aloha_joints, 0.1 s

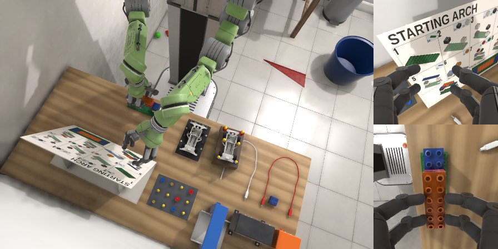R joints -23 -46 96 52 44 -127 68, 394 -71 94, 1 -1 -100, 100 -2 1, 26, tips 18 -22 130, 18 20 130, -18 20 130, -18 -21 130. L joints -8 -11 80 46 43 -88 92, 652 43 240, 58 -38 -72, -55 -84 0, 50, tips 18 33 147, 18 -33 147, -18 -34 147, -18 33 146. Torso joints 732. Base. Camera 784 248 1088, -33 -8 -94, -36 93 5
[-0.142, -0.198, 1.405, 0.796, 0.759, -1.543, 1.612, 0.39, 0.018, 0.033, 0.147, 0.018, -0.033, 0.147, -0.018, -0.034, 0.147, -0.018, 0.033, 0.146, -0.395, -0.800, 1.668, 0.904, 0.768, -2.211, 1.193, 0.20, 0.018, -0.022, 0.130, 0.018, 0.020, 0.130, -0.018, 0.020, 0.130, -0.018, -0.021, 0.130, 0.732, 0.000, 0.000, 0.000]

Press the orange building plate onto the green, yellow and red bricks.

[-0.142, -0.197, 1.404, 0.795, 0.759, -1.543, 1.612, 0.40, 0.018, 0.033, 0.147, 0.018, -0.033, 0.147, -0.018, -0.033, 0.147, -0.018, 0.033, 0.146, -0.398, -0.793, 1.663, 0.899, 0.765, -2.206, 1.193, 0.20, 0.018, -0.023, 0.130, 0.018, 0.021, 0.130, -0.018, 0.021, 0.130, -0.018, -0.022, 0.130, 0.732, 0.000, 0.000, 0.000]
